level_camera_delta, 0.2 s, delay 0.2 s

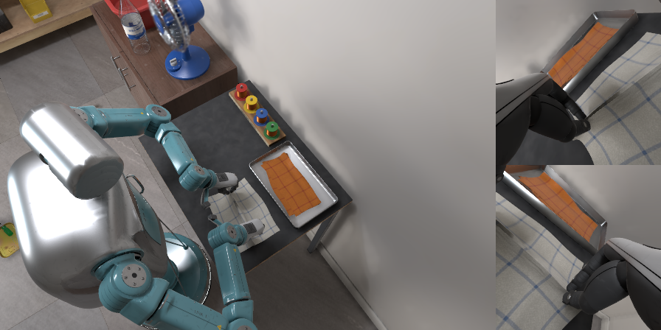R -4 1196 346, -1 100 0, 88 1 47, 0, tips 15 30 125, 18 44 123, 7 45 63. L -88 1197 509, 0 100 -1, -89 0 -47, 0, tips 15 -41 123, 16 -56 124, 7 -45 63. Base. Camera 1250, -1 89 46, 100 2 0

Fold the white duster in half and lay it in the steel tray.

R507480506500498500500t502522493i503485493m500500500 L506481504500498500501t501485494i502512496m500500501 B500500500
